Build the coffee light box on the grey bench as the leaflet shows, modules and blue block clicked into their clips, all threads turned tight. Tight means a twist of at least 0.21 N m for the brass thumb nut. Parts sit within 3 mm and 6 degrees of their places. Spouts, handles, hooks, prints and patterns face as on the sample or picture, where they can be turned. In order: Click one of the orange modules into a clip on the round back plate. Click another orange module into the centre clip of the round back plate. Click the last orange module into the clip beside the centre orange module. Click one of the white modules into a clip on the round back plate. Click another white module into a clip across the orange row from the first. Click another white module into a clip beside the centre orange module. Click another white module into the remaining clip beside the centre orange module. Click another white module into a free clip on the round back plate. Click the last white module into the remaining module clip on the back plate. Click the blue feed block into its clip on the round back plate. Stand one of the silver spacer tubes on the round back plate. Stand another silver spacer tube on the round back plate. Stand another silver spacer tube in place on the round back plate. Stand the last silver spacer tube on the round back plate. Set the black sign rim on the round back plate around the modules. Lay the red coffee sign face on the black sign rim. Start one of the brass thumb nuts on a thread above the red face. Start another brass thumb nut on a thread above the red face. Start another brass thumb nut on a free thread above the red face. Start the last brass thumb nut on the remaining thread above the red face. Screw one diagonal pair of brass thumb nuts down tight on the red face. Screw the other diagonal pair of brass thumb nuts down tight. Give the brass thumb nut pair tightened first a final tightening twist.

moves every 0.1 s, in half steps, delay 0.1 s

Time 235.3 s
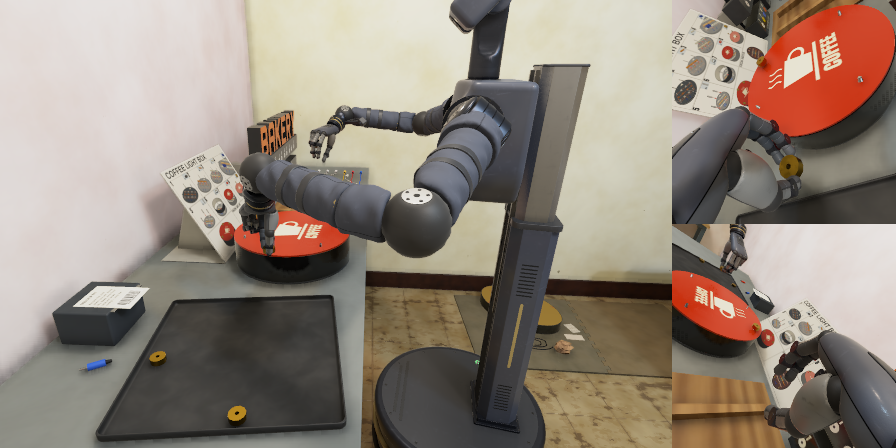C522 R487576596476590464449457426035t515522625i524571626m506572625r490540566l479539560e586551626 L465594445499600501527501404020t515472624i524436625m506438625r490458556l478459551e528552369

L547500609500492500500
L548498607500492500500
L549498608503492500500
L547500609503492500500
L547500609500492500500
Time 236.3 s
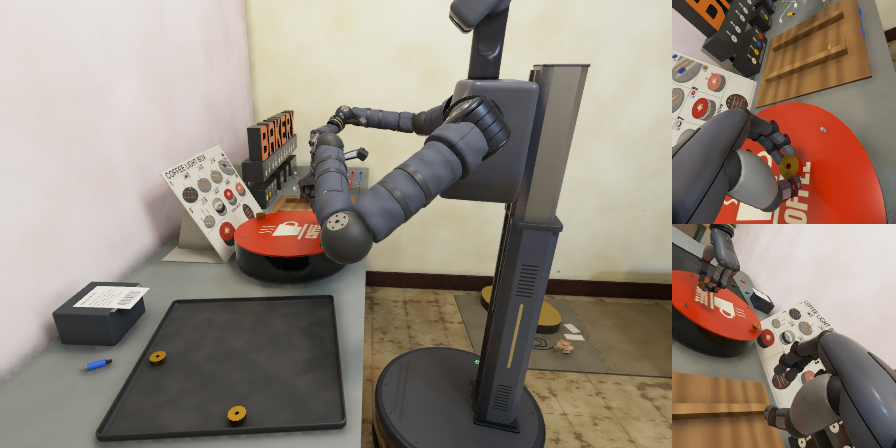C522 R487576596476590464449457426035t515522625i524571626m506572625r490540566l479539560e586551626 L491594505499600501541501409020t515472624i523436625m506438625r490458556l478459551e506573407

L515522535
L505524509
L501516498
L500506497
hold
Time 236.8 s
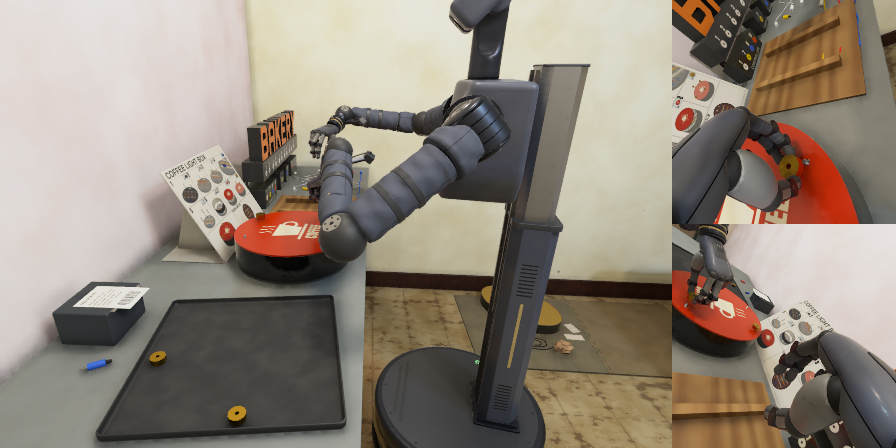C522 R487576596476590464449457426035t515522625i524571626m506572625r490540566l479539560e586551626 L495599515499600501542501409020t515472624i523436625m506438625r490458556l478459551e505578416

hold
L503502505t501487497i499507498r500499500
L510504510t501484496i499508498m500507498
L511504512m500507497
L510504510t501483495i499509497m500508497
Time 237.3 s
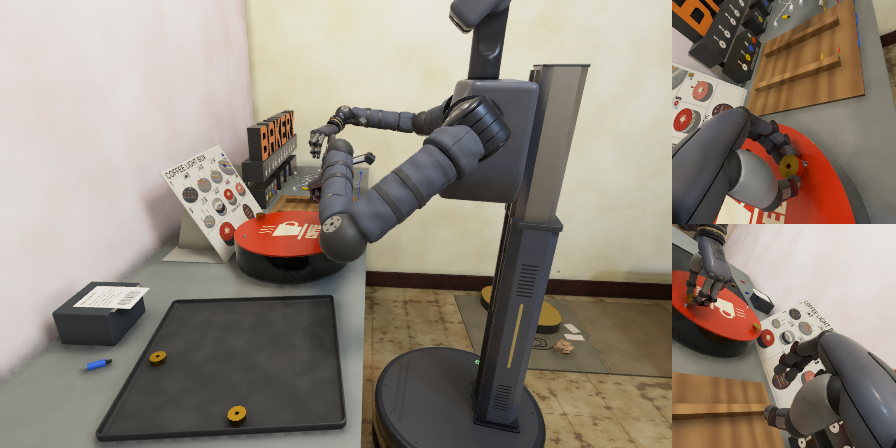C522 R487576596476590464449457426035t515522625i524571626m506572625r490540566l479539560e586551626 L496600516499600501542501409019t515472624i524436625m506438625r490457556l478459551e505578417

L505506507
L502508501
L500510500
L500510500500504500500
L500506500500538500500
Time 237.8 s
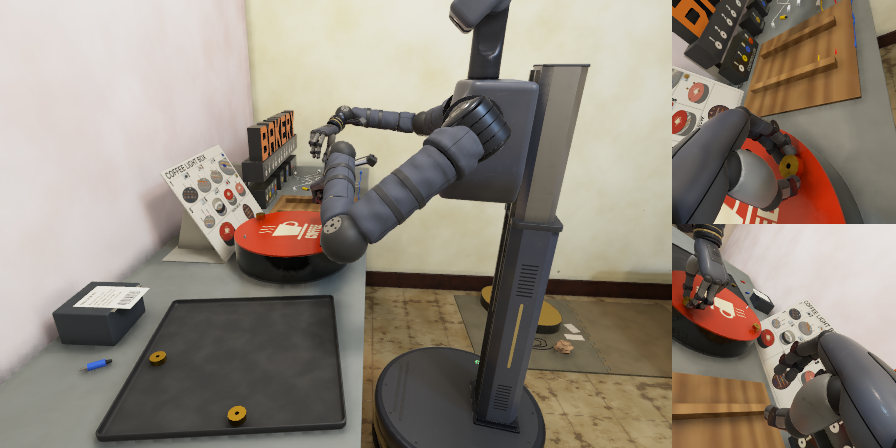C522 R487576596476590464449457426035t515522625i524571626m506572625r490540566l479539560e586551626 L497602517499600501542501409019t514471624i524437625m507438625r490457556l478459551e506580418

L500504500498574499500
L500504500498588499500
L500504500501592498500
L500504500501592498500
L501502498500586500500
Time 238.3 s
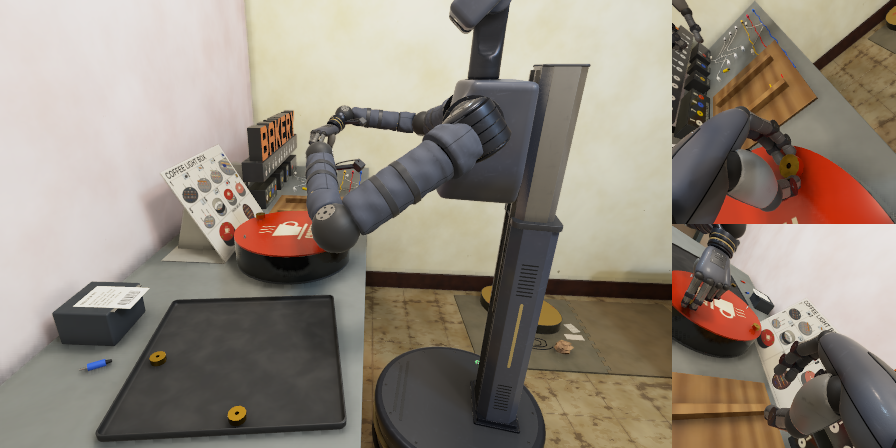C522 R487576596476590464449457426035t515522625i524571626m506572625r490540566l479539560e586551626 L497603517500600500481500402019t515471624i524437625m507439625r490457556l478459551e501572418

L501502498500554500500
L500502500501520498500
L501502498
hold
Lt502487496i499507498m500505498
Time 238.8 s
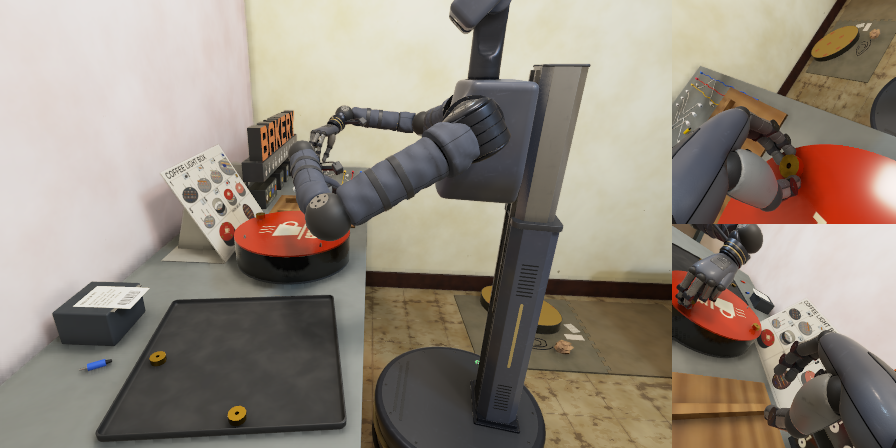C522 R487576596476590464449457426035t515522625i524571626m506572625r490540566l479539560e586551626 L497603517500600501443501418019t515471624i524437625m507439625r490457556l478459551e498570424

Lt501496499i500502499m500502499
L501500498t500501500i500499500m500499500
L501490498t500502500i500498500m500498500
L498476496497498500500t500503500i500497500m500497500
L489462481500486500500t500504500i500496500m500496500
L479460463500470500500t500504500i500495500m500492500r500502503l500500503
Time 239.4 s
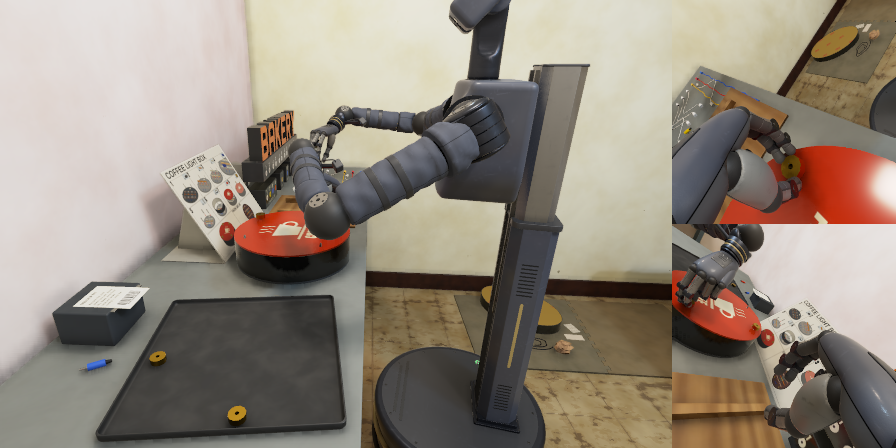C522 R487576596476590464449457426035t515522625i524571626m506572625r490540566l479539560e586551626 L497600517500600500444500417024t515474624i524434625m507436625r490457556l478459551e497569424

L465474439500452500500r500502506l500501503
L454490420500438500500i499497500r500500505l501502506
L450500412500430500500r500500503l500501503
L449500413500430500500r500500502l500500503
L450500415500430500500r500500502l500500502
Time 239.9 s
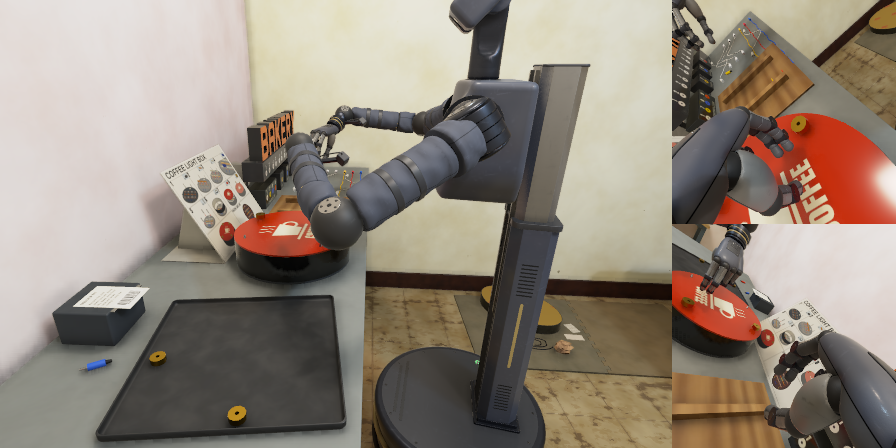C522 R487576596476590464449456426035t515522625i524571626m506572625r490540566l479539560e586551626 L487595499500600501489501401034t514478624i524429625m507428625r490458562l478460556e503565402

L450500415500430500500r500500502
L450502415500430500500r500500502
L449502413500430500500l501500501
L449500413500430500500r500501501
L448498415500430500500r500501501
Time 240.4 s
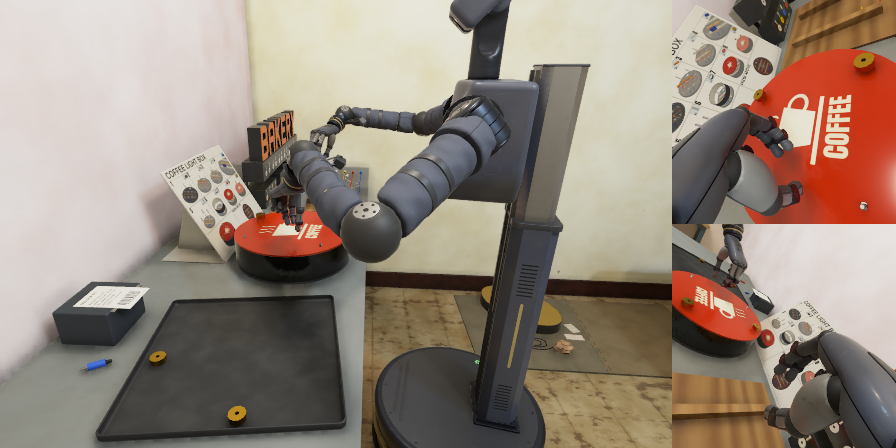C522 R487576596476590464449456426035t515522625i524571626m506572625r490540566l479539560e586551626 L473595475500600501554501416035t514478624i523428625m507428625r490459565l478460558e516560382

L449500416500430500500l500501501
L450500415500430500500
L449500413500430500500
L449502413497430500500
L450502415497430500500e500494497
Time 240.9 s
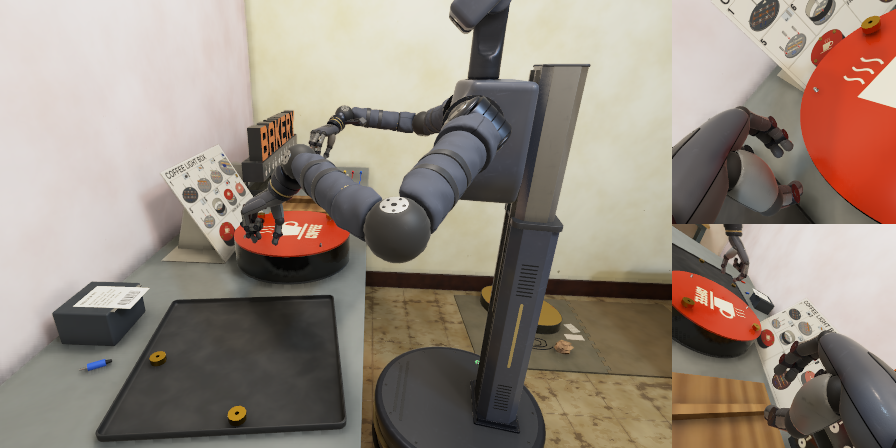C522 R487576596476590464449456426035t515522625i524571626m506572625r490540566l479539560e586551626 L459594451499600501595502468035t514478624i523428625m507428625r490460566l478461560e524556373

L449500416500430500500
L448500415500430500500
L448500415500430500500
L450500415498430499500
L449500416497430500500
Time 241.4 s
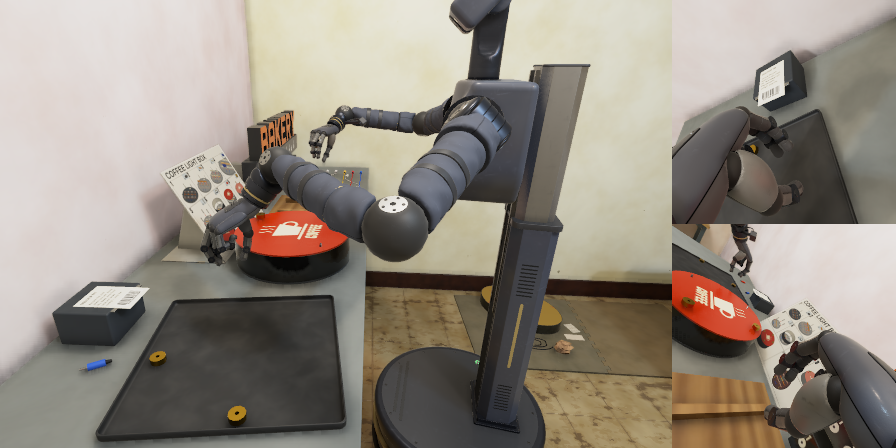C522 R487576596476590464449457426035t515522625i524571626m506572625r490540566l479539560e586551626 L444594427498600500594501534035t514478624i523428625m507428625r490460566l478461560e522556375

L448500415499430502500
L449502416500430500500
L448502415498430499500e454500545
L446504416498430499500
L450516422500434500500
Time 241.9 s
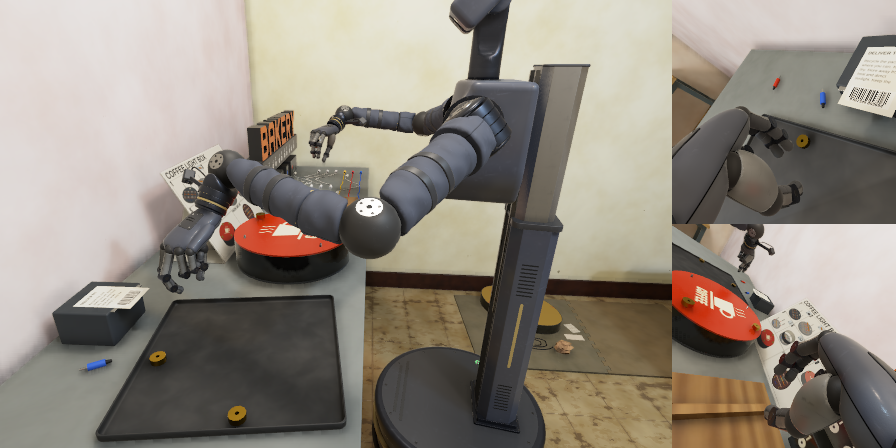C522 R487576596476590464449457426035t515522625i524571626m506572625r490540566l479539560e586551626 L430595403499600499552501586035t514478624i523428625m507428625r490460566l478461560e513558384

R500500500 L456532430500440500500
L470556451497458500500
L485574478497480500500
L494564495
L499542502500498500500
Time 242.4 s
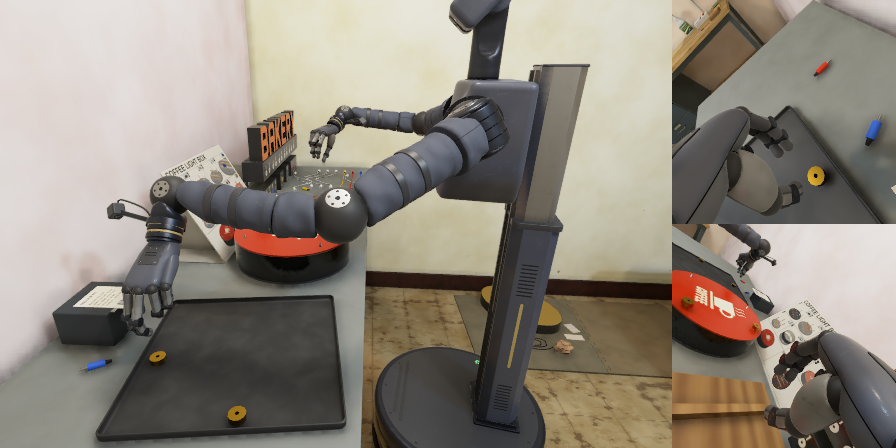C522 R487576596476590464449457426035t515522625i524571626m506572625r490540566l479539560e586551626 L421606386500600498508502600035t514478624i523428625m507428625r490460566l478461560e503560398

L499520502
hold
hold
hold
L503516500
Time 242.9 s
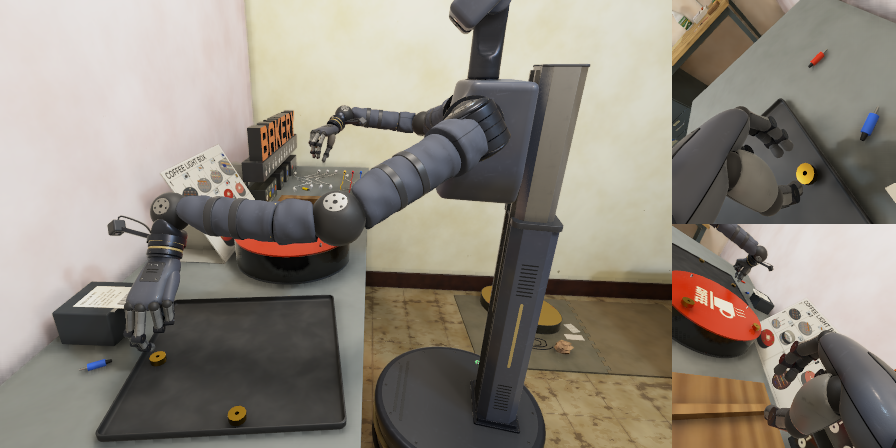C522 R487576596476590464449457426035t515522625i524571626m506572625r490540566l479539560e586551626 L420612386500600498507502600035t514478624i523428625m507428625r490460566l478461560e503562400

L503532500502502501500
L503538500
L503538500
L500532500
L500524500t501497500i500503500m500504500
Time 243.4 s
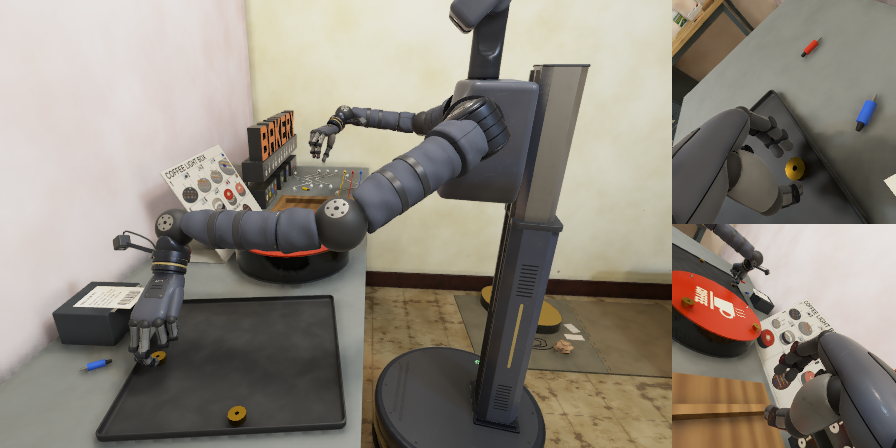C522 R487576596476590464449457426035t515522625i524571626m506572625r490540566l479539560e586551626 L421620386500600499508501600035t514478624i523428625m507428625r490460566l478461560e503564401

L502512501t501496500i500504500m500505500
L500506500m500505500
Lt500497501i500504501m500505500
Lt500497501m500505500
Lt500496500i500505500m500505500
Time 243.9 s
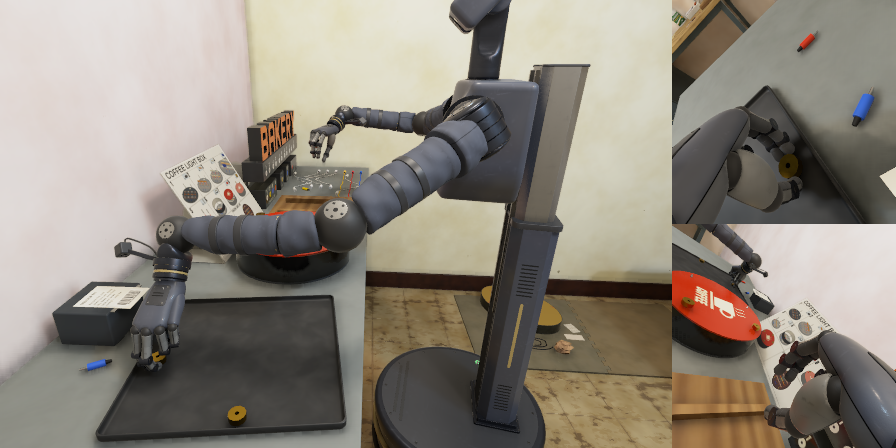C522 R487576596476590464449457426035t515522625i524571626m506572625r490540566l479539560e586551626 L421623386500600499508501600025t515474625i523433626m507435626r490460566l478461560e503566402

Lt500499500i500507500m500501500
hold
Lt500493498i500502499m500503498
L500498500t501489497i500502498m499505498r500500498l501499498
L500488500t501491498i500501499m500503499r500500497
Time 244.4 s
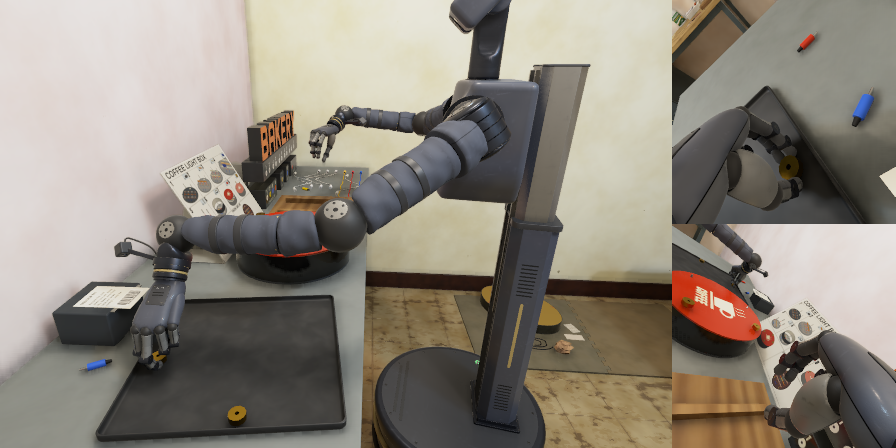C522 R487576596476590464449457426035t515522625i524571626m506572625r490540566l479539560e586551626 L421623386500600499508501600022t515473625i524437626m507437625r490460566l478461560e503566402

L500472500t501492498i499503499m500504499l501500497
L501446498t501491498i499504499m500505498r500500497l500500497e503480480
L502424501500502500500r500500497e503472474
L504406511500506500500r500500497l500500498e501470473
L506400528500512500500t500490497i499505498m500506498r500500497l501499498e503470474
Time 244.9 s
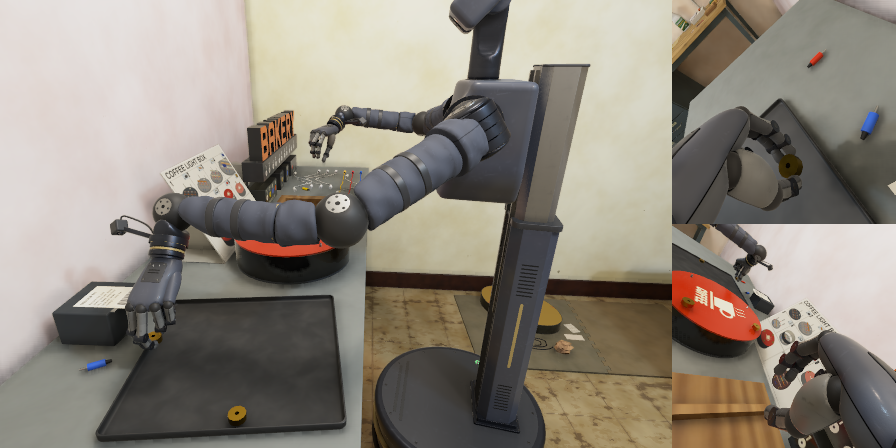C522 R487576596476590464449457426035t515522625i524571626m506572625r490540566l479539560e586551626 L421609387499600499509502600021t516472624i524436626m506436625r490460561l479460555e504562398

L514420557500528500500t500488497i499506498l501499498
L521450586500542500500t501487497m500507498r500499498l500499498
L523478603500550500500r500499498l500500498
L525494610500554500500l500499498
L526502612501554498500m499507497r500499499
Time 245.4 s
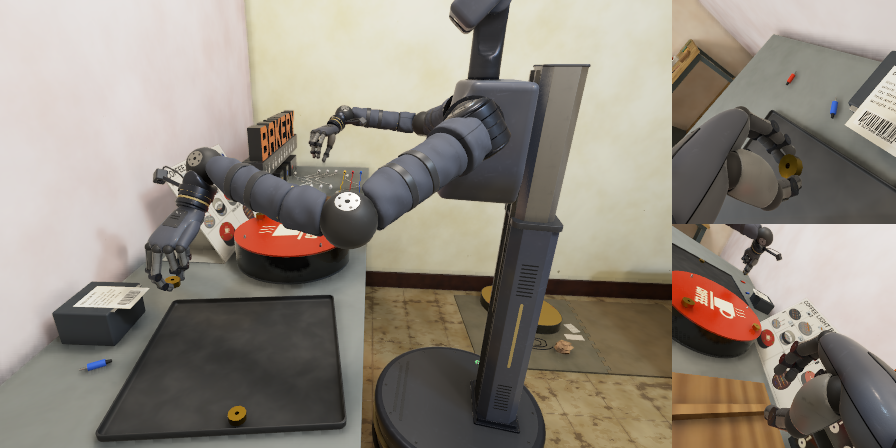C522 R487576596476590464449457426035t515522625i524571626m506572625r490540566l479539560e586551626 L426594407498600498543502590020t515472624i524437625m507437626r490459557l479460552e507559392

L525502610501554498500e502506501
L525502610500554500500
L525498610500554500500r499499499
L526500612501554498500
L526500612501554498500
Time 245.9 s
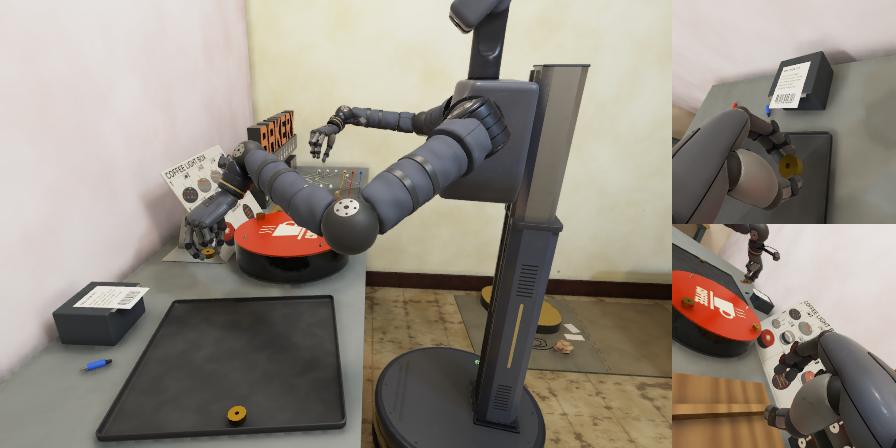C522 R487576596476590464449457426035t515522625i524571626m506572625r490540566l479539560e586551626 L433594438498600499582502557020t516472624i524437625m506437625r490458556l479459551e507562393

L525500610502554501500e488504521
L525498610502554501500
L525498607501552498500
L524502601501548498500
L518510581502540501500
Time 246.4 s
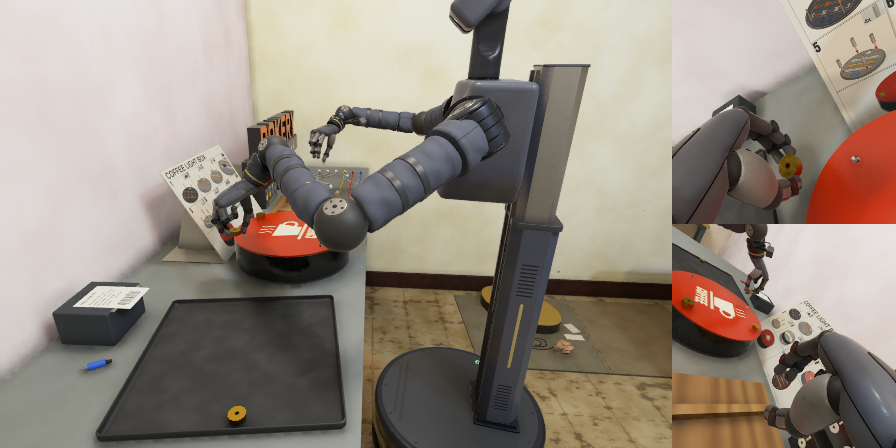C522 R487576596476590464449457426035t515522625i524571626m506572625r490540566l479539560e586551626 L440594469498600500600501509020t516472624i524437625m506437625r490458556l478458551e504565401

L514516557502528501500
L508522529501514498500
L502524507
L500516497
hold
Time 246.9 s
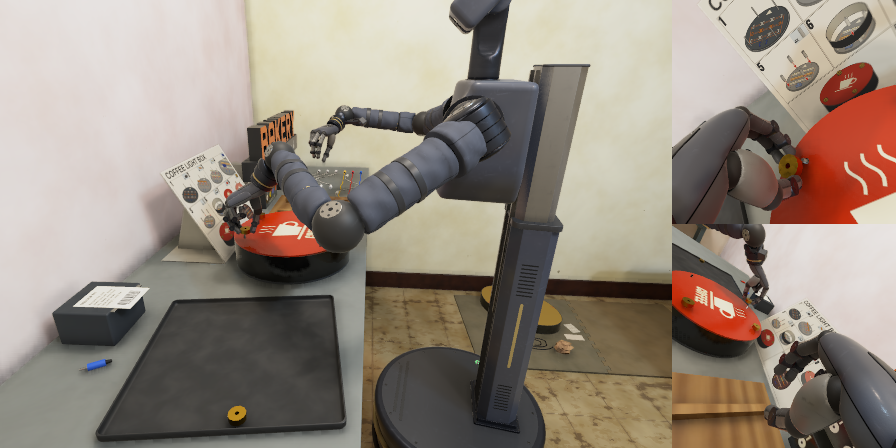C522 R487576596476590464449457426035t515522625i524571626m506572625r490540566l479539560e586551626 L442599479499600501600501492020t516472624i524437625m506437625r490458556l478458551e503568406

hold
L500498500
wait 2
L498500506t500483495i499508498m500509497r500499500
L496502512499500502500t500482495
L493504515m500509496
L493504515
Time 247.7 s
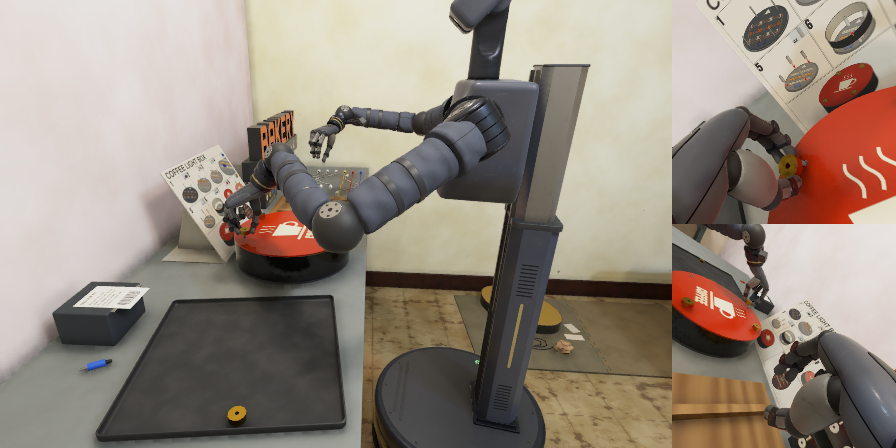C522 R487576596476590464449457426035t515522625i524571626m506572625r490540566l479539560e586551626 L441600480498600500600502492020t515472624i524437625m506437626r490457556l478458551e502568407

L495504509
L499504504
L500504500
L501506498
L501508498
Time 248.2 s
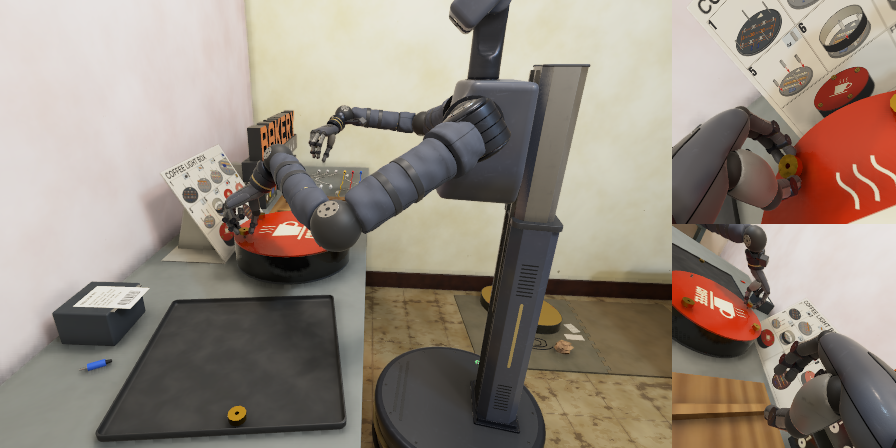C522 R487576596476590464449457426035t515522625i524571626m506572625r490540566l479539560e586551626 L440601483498600500600502492020t515472624i524437625m507437625r490457556l478458551e502569409

L500508500500506500500
L500506500498538499500t502482494e504486473
L500502500500574500500
L501500498500590500500
L501500498500590500500
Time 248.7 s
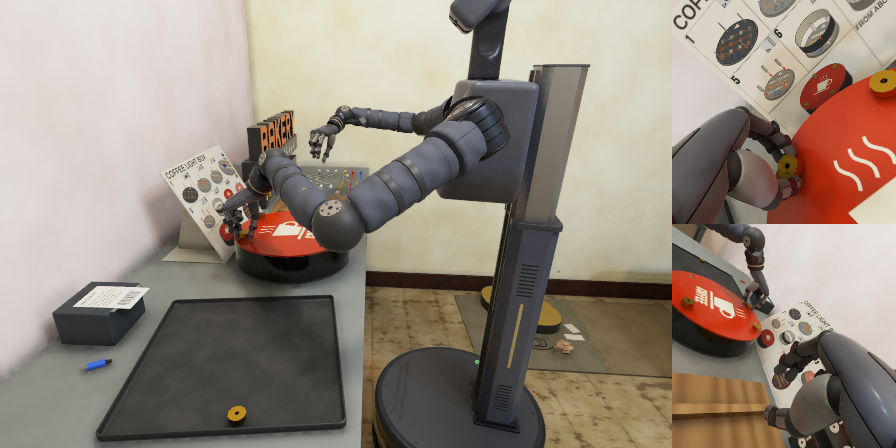C522 R487576596476590464449456426035t515522625i524571626m506572625r490540566l479539560e586551626 L440603483499600500593501463019t515472624i524438625m507437625r490457556l478458551e503566404

L502500501502586501500e495472483
L500500500503582500500
L500498500503556500500
hold
L502498501500504500500t500487497i498506498m499508497r500500499
